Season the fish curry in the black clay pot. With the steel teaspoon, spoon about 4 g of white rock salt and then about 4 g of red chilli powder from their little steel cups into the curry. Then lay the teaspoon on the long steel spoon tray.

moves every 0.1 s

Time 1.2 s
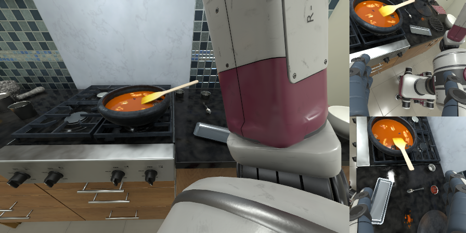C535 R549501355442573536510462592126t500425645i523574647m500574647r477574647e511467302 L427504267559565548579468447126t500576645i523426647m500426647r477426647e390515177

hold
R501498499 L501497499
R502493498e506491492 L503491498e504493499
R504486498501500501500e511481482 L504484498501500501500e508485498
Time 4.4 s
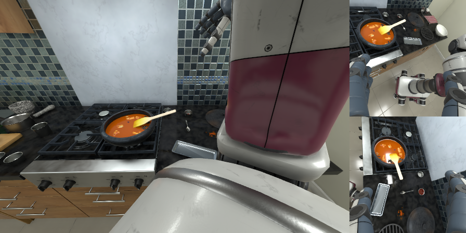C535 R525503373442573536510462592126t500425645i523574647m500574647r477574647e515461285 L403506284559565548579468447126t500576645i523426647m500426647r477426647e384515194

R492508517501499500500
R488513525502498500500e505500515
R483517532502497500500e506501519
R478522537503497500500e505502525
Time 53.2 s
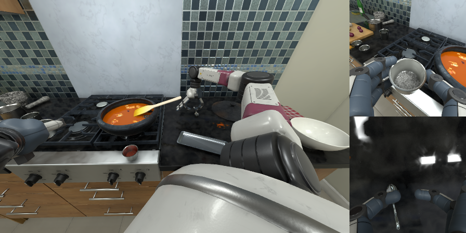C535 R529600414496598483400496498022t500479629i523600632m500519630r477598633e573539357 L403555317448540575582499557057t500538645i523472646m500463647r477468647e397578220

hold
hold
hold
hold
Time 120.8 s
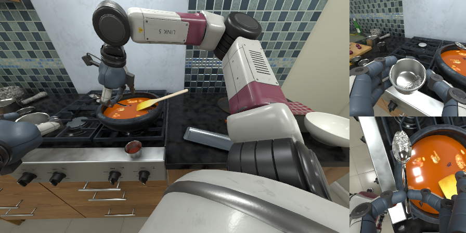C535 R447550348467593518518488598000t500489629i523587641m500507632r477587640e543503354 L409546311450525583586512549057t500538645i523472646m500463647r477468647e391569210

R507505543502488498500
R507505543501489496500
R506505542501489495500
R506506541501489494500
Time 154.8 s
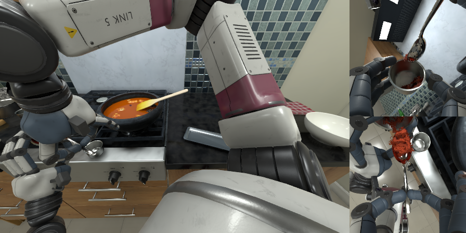C535 R444556302478595520539490591000t500489629i523587641m500506632r477587640e517486338 L415555309477435572534564569058t500537645i523472646m500462647r477467647e394586196

R502488526501500502500 L500499500498500496500
R500486531 L499497501497500492500
R499487532501500501500 L498496501496500489500
R499488529 L498495500495500486500e503504500
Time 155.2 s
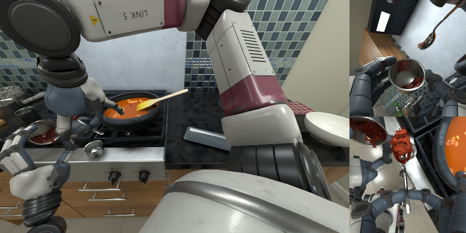C535 R444551315476595521540490591000t500489629i523587641m500506632r477587640e525489343 L414554309469442575543562566058t500537645i523472646m500462647r477467647e394586195

R499490525501500501500 L498495500494499484500e503504501
R500493517 L499494501493499483500e502501504
R500496511 L499495501493500482500e500498506
L498495501493500482500e499497507
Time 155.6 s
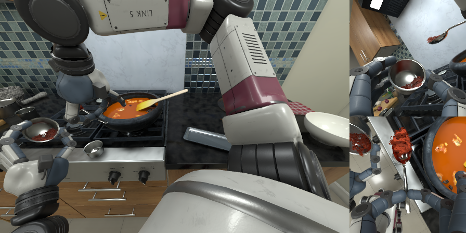C535 R443548322476595521540490591000t500489629i523587641m500506632r477587640e528491345 L413553310456459580558555560058t500537645i523472646m500462647r477467647e395587197

L497494501493500482500e499495508
R500499499501500501500 L498493501493500482500e499494510
L498494501493500483500
R500500500 L498495501493500483500
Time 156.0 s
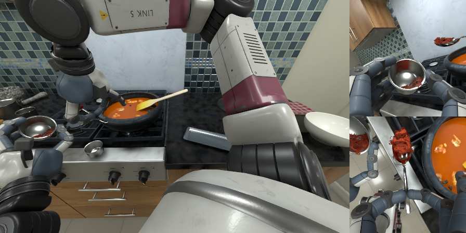C535 R443548322475594522540489591000t500489629i523587641m500506632r477587640e529491345 L411550310448480583571545554058t500537645i523472646m500462647r477467647e394584201

L497494501493500482500
L497494501493500482500
L497494501493500483500e500491513
L497494501493500483500e501492514
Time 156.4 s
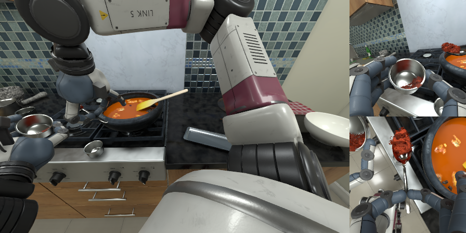C535 R443548322475594522540489591000t500489629i523587641m500506632r477587640e529491345 L410548311446503584581530550058t500537645i523472646m500462647r477467647e394580206

L497494501493500483500e501491514
R500500500499500500500 L497495501494499484500
L498495501495499487500
L498497501496500491500
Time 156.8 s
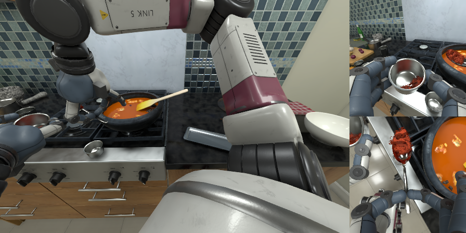C535 R443548322475595521540490591000t500489629i523587641m500506632r477587640e529491345 L409547311449521583586516549058t500537645i523472646m500462647r477467647e394576211

L499498500497500494500
hold
L500499500
hold
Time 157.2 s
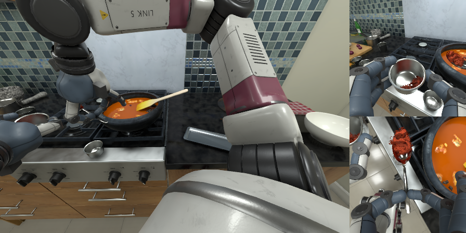C535 R443548322475595521540490591000t500489629i523587641m500506632r477587640e529491345 L409546311449525583586514549058t500537645i523472646m500462647r477467647e394575212

hold
hold
R501500505501499500500
R502500513501497501500
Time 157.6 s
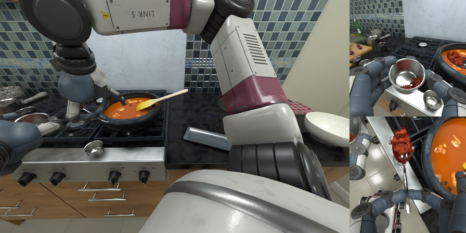C535 R443548323475594521539490591000t500489629i523587641m500506632r477587640e529491345 L409546311449525583586514549058t500537645i523472646m500462647r477467647e394575213

R505501524501494502500
R507502535502491502500
R507503542502489502500
R507503544502488502500
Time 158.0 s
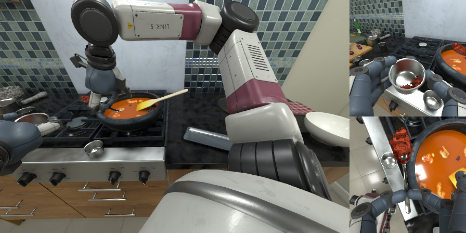C535 R446549338469593519526489596000t500489629i523587641m500506632r477587640e538498351 L409546311449525583586514549058t500537645i523472646m500462647r477467647e394575212

R508503545502488501500
R508503544502489500500
R507505543502489498500
R506505543501489496500
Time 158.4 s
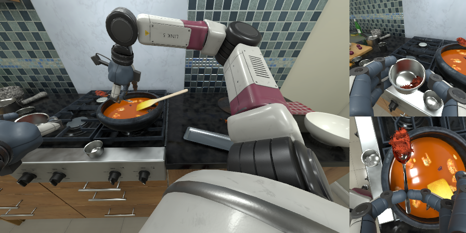C535 R449551357467593516509487599000t500489629i523587641m500506632r477587640e546507356 L409546311449524583586514549058t500537645i523472646m500462647r477467647e394575212

R506505542501489495500
R506506541501489494500
R505505537502489493500
R504504532504489492500
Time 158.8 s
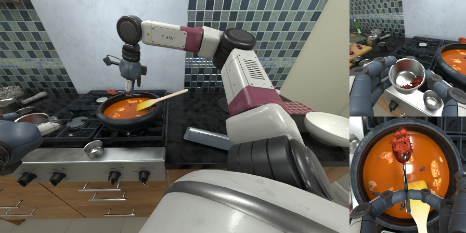C535 R451553374474596512491485599000t500489629i523587641m500506632r477587640e545511357 L409546311449525583586514549058t500537645i523472646m500462647r477467647e394575212

R501501523507490492500
R499498515510490492500
R497496508513490491500
R496496505514490490500
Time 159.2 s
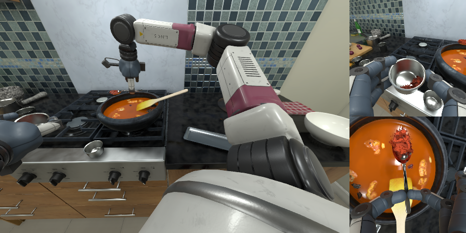C535 R451552380484596523474473593000t500489629i523587641m500506632r477587640e539508357 L409546311449524583586514549058t500537645i523472646m500462647r477467647e394575213

R495495503514490490500
R496495503515490490500
R496496503515490491500
R496496502514490491500
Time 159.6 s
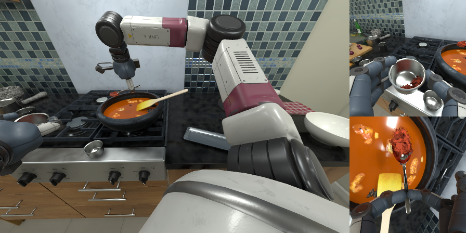C535 R449550382492591542456460580000t500489629i523587641m500506632r477587640e534504354 L409546311449524583586514549058t500537645i523472646m500462647r477467647e394575213

R496496502514490491500
R496496502515490491500
R496495501515490492500
R496495501514490493500
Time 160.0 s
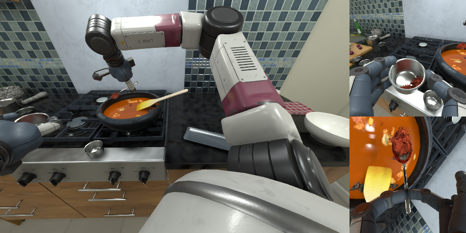C535 R448548383496580559439451562000t500489629i523587641m500506632r477587640e530500352 L409546311449524583586514549058t500537645i523472646m500462647r477467647e394575213

R496495500514490494500
R497495500515489495500
R496494499516489495500
R497494498515489496500
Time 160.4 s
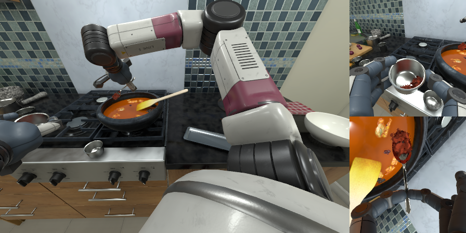C535 R446546383491566575427444540000t500489629i523587641m500506632r477587640e530498350 L409546311449524583586514549058t500537645i523472646m500462647r477467647e394575213

R496494497515489497500
R497494498516489497500
R496494497516489497500
R497494496516490498500e503501501
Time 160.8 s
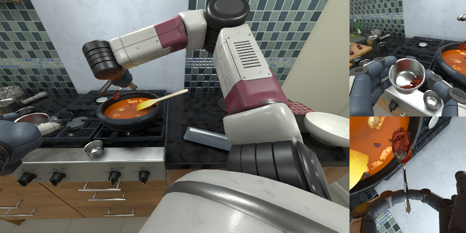C535 R444543382480547586420441513000t500489629i523587641m500506632r477587640e531496349 L409546311449524583586514549058t500537645i523472646m500462647r477467647e394575213

R498494495517491498500
R498495495517492498500
R498494494518492499500
R498494493518493499500
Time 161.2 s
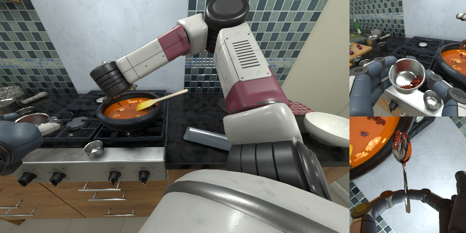C535 R443540380469524592419443488000t500489629i523587641m500506632r477587640e532496349 L409547311449525583586514549058t500537645i523472646m500462647r477467647e394575212

R500494492518494499500
R500494492518495500500
R499495492518495500500
R499496493516496500500
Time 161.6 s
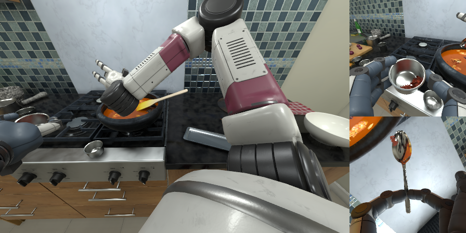C535 R443537377462500593420449467000t500489629i523587641m500506632r477587640e528495348 L409547311449525583586514549058t500537645i523472646m500462647r477467647e394575212

R500496495512497500500e493502500
R501497497507498500500
R500499499503499500500
hold
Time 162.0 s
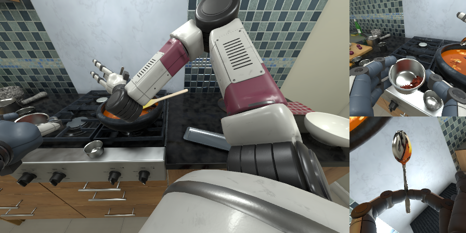C535 R443535375460492591421452461000t500489629i523587641m500506632r477587640e526495348 L409547311449524583586514549058t500537645i523472646m500462647r477467647e394575212

hold
hold
hold
hold
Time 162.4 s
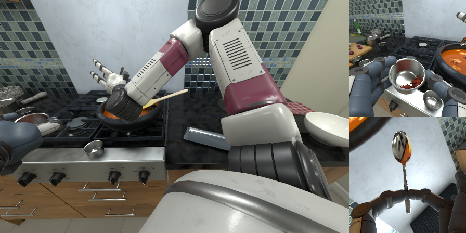C535 R443536375460492591421452461000t500489629i523587641m500506632r477587640e526495348 L409547311449524583586514549058t500537645i523472646m500462647r477467647e394575212

hold
R500501500 L500501500
Re497498499 Le502501496
R500501500e496496498 L499501500e504498494
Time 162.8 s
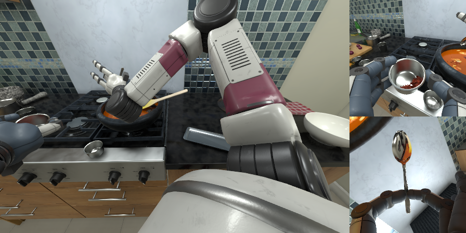C535 R442537376460492591421452461000t500489629i523587641m500506632r477587640e525496348 L408548312449524583586514549058t500537645i523472646m500462647r477467647e394576212

R500501500e495495498 Le504495491
Re494494498 L500502500e505494489
Re494493497 Le506492488
Re493492497 Le507491487
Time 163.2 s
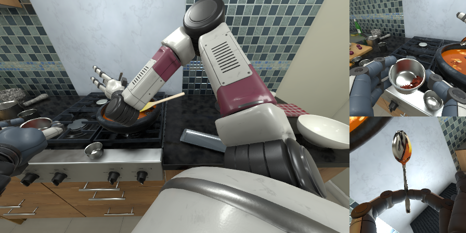C535 R438542378460491591421452461000t500489629i523587641m500506632r477587640e520498350 L405553314449524583586514549058t500537645i523472646m500462647r477467647e393578211

Re493491497 Le508490486
Re492490497 Le508488485
Re492490497 Le508487486
Re492491497 Le508487487
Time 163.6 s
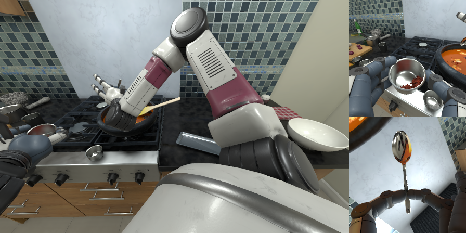C535 R434551382460491591421452461000t500489629i523587641m500506632r477587640e512503352 L400562318449524583586514549058t500537645i523472646m500462647r477467647e391582209

R501501500e492491498 Le508488488
Re492491498 Le508487488
R500500500e491491498 Le508487489
Re491492499 L501500500e507487490
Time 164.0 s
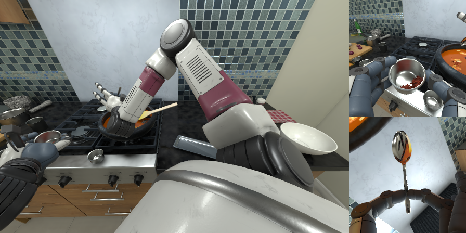C535 R430560384460491591421452461000t500489629i523587641m500506632r477587640e505508353 L396571320449524583586514549058t500537645i523472646m500462647r477467647e391586206

R500500500e492492499 Le507487491
Re492492499 L500500500e506487491
Re492493500 Le505489492
Re493495500 Le505491494
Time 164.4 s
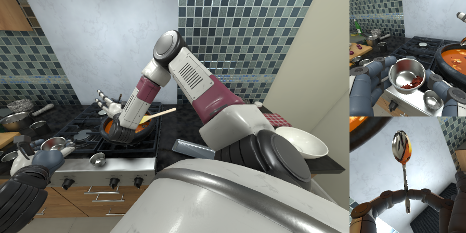C535 R429569385460491591421452461000t500489629i523587641m500506632r477587640e499514354 L395580321449524583586514549058t500537645i523472646m500462647r477467647e392589204

Re495495500 L500499500e504492495
R501499500e496496500 Le503493496
Re497497500 Le502494497
R500499500
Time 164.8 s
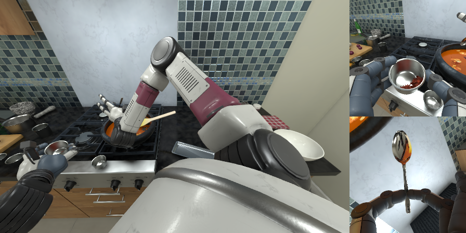C535 R428574386460492591421452461000t500489629i523587641m500506632r477587640e497517354 L394585322449524583586514549058t500537645i523472646m500462647r477467647e394591203

hold
hold
hold
hold
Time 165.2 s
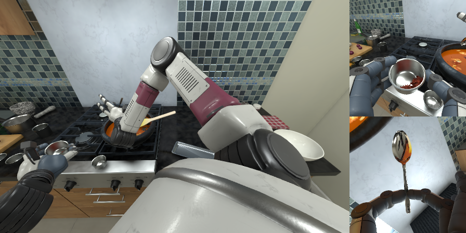C535 R428574386460492591421452461000t500489629i523587641m500506632r477587640e497517354 L394585322449524583586514549058t500537645i523472646m500462647r477467647e394591203

hold
hold
R501500499499502501500
R503500497496504502500
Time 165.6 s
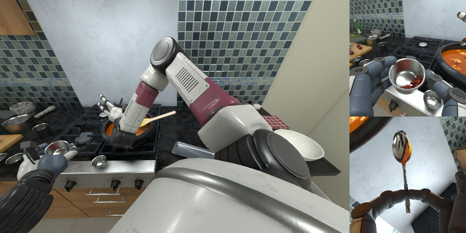C535 R429574385462493592421451463000t500489629i523587641m500506632r477587640e497517354 L394585322449524583586514549058t500537645i523472646m500462647r477467647e394591203

R505501495491508503500
R507502493487511505500
R509503492484513506500
R511503492482515506500
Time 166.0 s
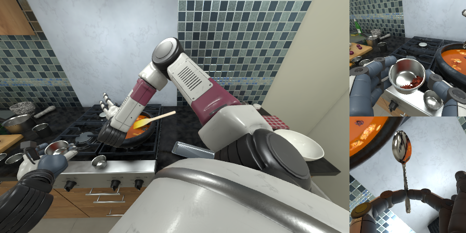C535 R432575383477510597421440487000t500489629i523587641m500506632r477587640e498517355 L394585322449524583586514549058t500537645i523472646m500462647r477467647e394591203

R511503492481516507500
R510503491481516507500e504497502 L501500500500501500500
R510503492481516507500e501489497 L503501501
R510502492481517507500e501484495 L507504501500502499500
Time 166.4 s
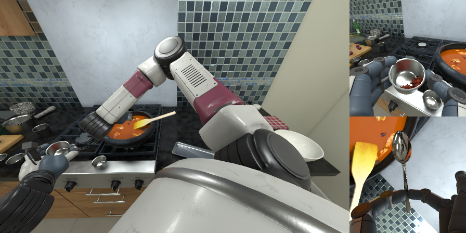C535 R437578379498536593429434523000t500488629i523587641m500506631r477587640e499516355 L395586322450524583587514548058t500537645i523472646m500462647r477467647e394591202

R510503492480517508500e505490498 L515508503499504498500
R511503492480516508500 L521511505498506498500
R512503493480516507500 L525513506498507497500
R512502494481516507500 L527514506498508497500
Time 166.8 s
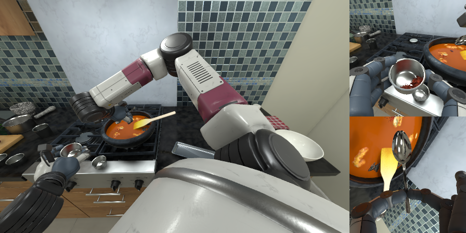C535 R442580375514562578446439558000t500488629i523587641m500506631r477587640e503514356 L405591324459528587591511540058t500537645i523472646m500462647r477467647e395592203

R513503492481515507500 L528515506498508497500
R516504492481514508500 L529515507498508497500e507506505
R519504491481513509500 L529515507498509497500e507507505
R521505490481512510500 L529515506498509497500
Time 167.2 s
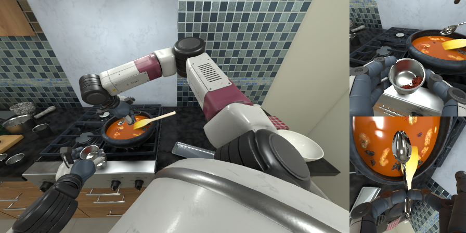C535 R450582371518582554467454582000t500488629i523587641m500506631r477587640e512516360 L417598327471532590596508528058t500537645i523472646m500462647r477467647e397595205

R524505489481511510500 L528515506497508497500
R527506488481510511500 L528515507497508497500
R530507487481509512500 L528515507498508497500
R532508486481509513500 L529515506498508497500
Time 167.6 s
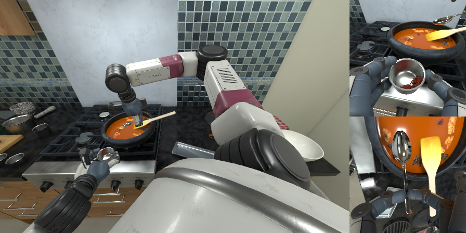C535 R461585365508596527486475596000t500488629i523587641m500506631r477587640e531521364 L430604330483536592599505516058t500537645i523472646m500462647r477467647e400596208

R535508486481508513500 L528515506498509497500e508505507
R537509487482507513500 L527515507498509497500
R538512488484507512500 L527516507498508497500
R539515490487507511500 L524517507498506497500
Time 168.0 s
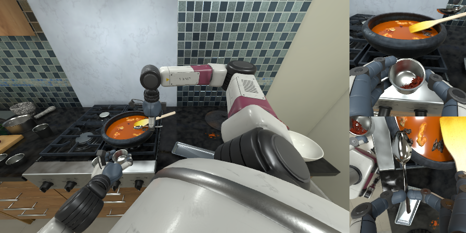C535 R477590359491600502499498600000t500488629i523587641m500506631r477587640e558532363 L441611333495540592600501505058t500537645i523472646m500462647r477467647e402598212

R540518493490507509500 L517519507499505498500
R541521496493507507500 L510521507499503499500
R541524499497507504500 L504522507
R542526501500507503500 L501521506e510510500
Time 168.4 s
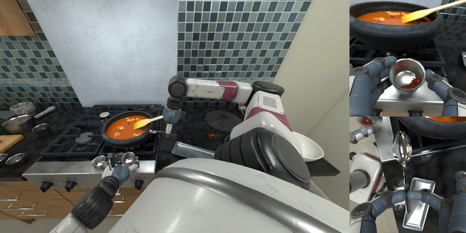C535 R494599358481598496509506599000t500488629i523587641m500506631r477587640e581548353 L445620336499541591600500501058t500537645i523472646m500462647r477467647e406601214

R543528504502506501500e541526465 L500518504
R545530506504506499500 L500515503
R545532508507507498500 L500512502
R544533509508507498500 L500510501
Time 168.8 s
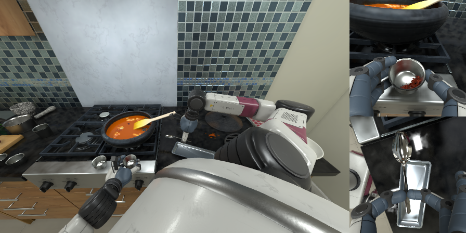C535 R513612361481598505519499598000t500488629i523587641m500506631r477587640e598558337 L445626337499541591600500501058t500537645i523471646m500462647r477467647e409604214

R542531508507506497500 L500507501
R537527507506505497500 L500504501
R527520506505504498500 L500502500
R517513504504502499500
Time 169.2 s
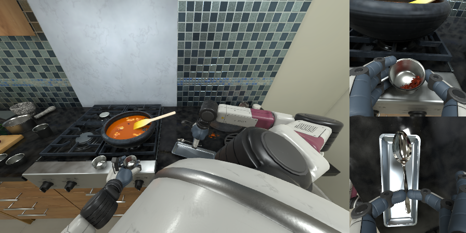C535 R527623364484598514526490596000t500488629i523587641m500506631r477587640e607562322 L445628338499541591600500501058t500537645i523472646m500462647r477467647e410605214

R508506501
hold
hold
hold
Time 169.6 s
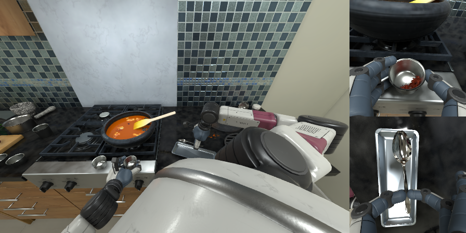C535 R528624364485598515525489596000t500488629i523587641m500506631r477587640e609562320 L445628338499541591600500501058t500537645i523472646m500462647r477467647e410605213

hold
hold
hold
R500502500500501500500 Lt500492499m500510499
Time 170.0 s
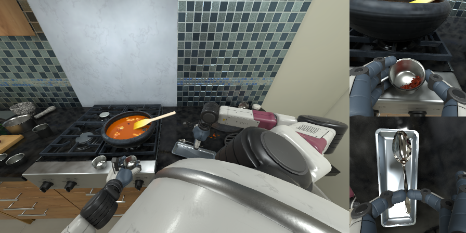C535 R528624364485598515526489596000t500488629i523587641m500506631r477587640e609562320 L445628338499541591600500501058t500537645i523472646m500462647r477467647e410605213

R500505500 Lt500497500m500504500r500502500
R500511500 Lt500501500m500499500r500499500
R500516499 Lt500502500i500498500m500498500r500498500
R500520498500501500500 Lt500503500i500496500m500497500r500497500
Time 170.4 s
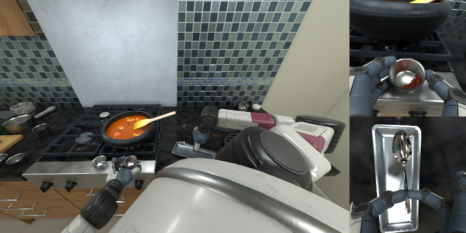C535 R528629364485598515526489596000t500488629i523587641m500506631r477587640e608562321 L445628338499541591600500501061t500539645i523471646m500460647r477465647e410605213

R501521498 Lt500504500i500495500m500496500r500496500
R501519499 Lt500509500i500485500m500491500r500490500
R500515499 Lt500512500i500482501m500489500r500486500
R500510500 Lt500509500m500493500
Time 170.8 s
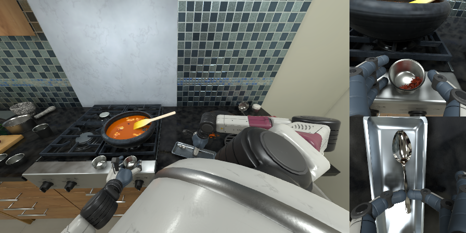C535 R528637363485598515527489596000t500488629i523587641m500506631r477587640e608563322 L445628338499541591600500501080t500548645i523455647m500451647r477454647e410605213

R500507500 Li500492500m500498500
R500505500
R500503500e500505498
Re500504498
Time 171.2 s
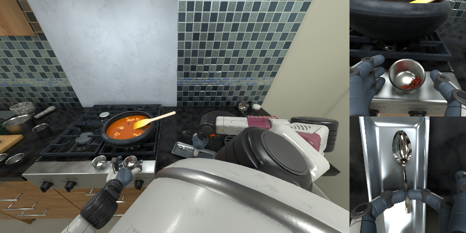C535 R529638363485598515527489596000t500488629i523587641m500506631r477587640e607563322 L445628338499541591600500501083t500551645i523450647m500450647r477450647e410605213

hold
hold
hold
Rt500501500m500496497 L500497498
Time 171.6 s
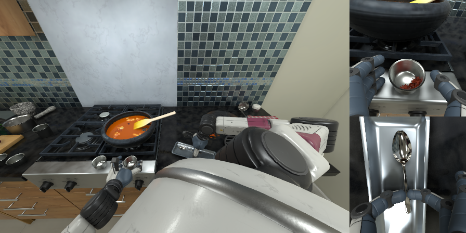C535 R529638363485598515527489596000t500488629i523587641m500506631r477587640e607564321 L445628338499541591600500501083t500551645i523450647m500450647r477450647e410605213

Rt500499500m500499500 L500494495
Rt500498500m500502500 L500488491
Rt500497500m500503500 L499483487
Rt500496500m500505500 L498479483
